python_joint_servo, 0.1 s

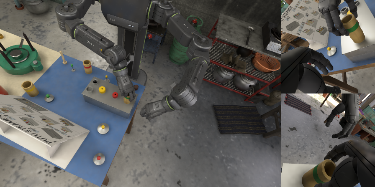R joints 93 -2 -93 71 76 -53 30, 543 193 151, 1 3 -100, 64 77 3, 47, tips 12 10 105, 20 69 106, 5 69 106, -9 34 52, -18 34 46. L joints 93 52 -92 63 122 -71 -60, 605 320 152, 0 0 -100, -42 91 0, 32, tips 13 -17 105, 20 -62 105, 5 -62 105, -8 -34 56, -18 -33 50. Torso joints 637. Base. Camera 929 285 805, -53 -5 -84, -30 94 14
right.servo_j([1.628, -0.042, -1.619, 1.243, 1.334, -0.922, 0.521])
right.gripper.move(0.047)
right.move_thumb(0.012, 0.010, 0.105)
right.move_index(0.020, 0.069, 0.106)
right.move_middle(0.005, 0.069, 0.106)
right.move_ring(-0.009, 0.034, 0.052)
right.move_little(-0.018, 0.034, 0.046)
left.servo_j([1.618, 0.912, -1.602, 1.096, 2.136, -1.231, -1.050])
left.gripper.move(0.032)
left.move_thumb(0.013, -0.017, 0.105)
left.move_index(0.020, -0.062, 0.105)
left.move_middle(0.005, -0.062, 0.105)
left.move_ring(-0.008, -0.034, 0.056)
left.move_little(-0.018, -0.033, 0.050)
torso.move(0.637)
base.move(0.000, 0.000, 0.000)

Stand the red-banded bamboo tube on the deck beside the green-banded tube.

right.servo_j([1.647, -0.041, -1.602, 1.243, 1.352, -0.943, 0.512])
right.move_middle(0.005, 0.070, 0.106)
right.move_ring(-0.009, 0.034, 0.053)
right.move_little(-0.017, 0.033, 0.049)
